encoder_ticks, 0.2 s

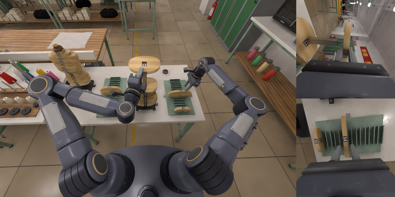R joints 48 75 80 69 103 -87 -70, 577 -298 133, 0 26 -97, 100 0 0, 31. L joints 24 63 80 138 18 -92 7, 464 15 398, 97 -26 0, 0 0 100, 17. Torso joints 535. Base. Camera 45 -3 788, 56 -2 -83, -3 -100 0
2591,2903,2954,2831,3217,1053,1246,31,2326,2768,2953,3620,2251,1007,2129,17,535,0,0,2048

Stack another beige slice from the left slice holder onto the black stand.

2591,2903,2954,2831,3217,1053,1246,31,2328,2780,2926,3625,2221,1004,2139,0,535,0,0,2048
